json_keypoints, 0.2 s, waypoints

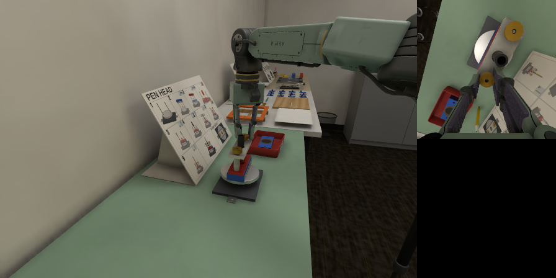R 718 -98 942, 0 0 -100, 98 21 0, 25. Camera 761 541 1186, 9 -92 -38, -100 -9 -2
{"arm": {"points": [717.8, -97.4, 1062.1, 696.1, -102.3, 942.0, 739.9, -93.0, 942.1]}}

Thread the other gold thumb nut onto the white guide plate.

{"arm": {"points": [718.5, -97.3, 1062.0, 708.7, -94.6, 942.0, 728.4, -100.1, 942.0]}}
